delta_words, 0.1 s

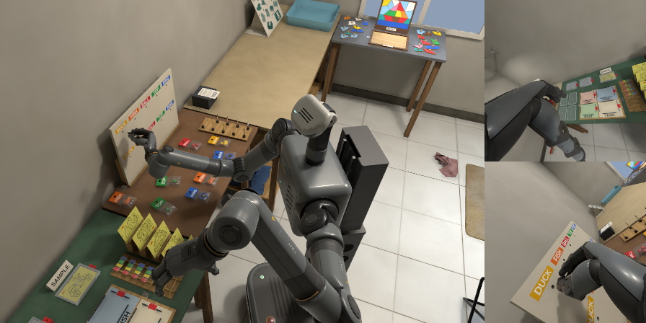R -447 1016 1147, -91 0 41, 41 -1 91, 7, tips 18 35 123, 25 58 124, 6 57 125, -13 53 121. L -110 743 379, 0 100 0, 99 0 15, 96, tips 17 13 122, 29 -106 123, 6 -107 125, -18 -107 121. Base. Camera 2098, 1 71 70, 100 -1 0

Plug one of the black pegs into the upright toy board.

R left 8 down 1 away 2 tipaway 0 close 7t502512497i499493497m500495498r500500500 L right 0 B500500500
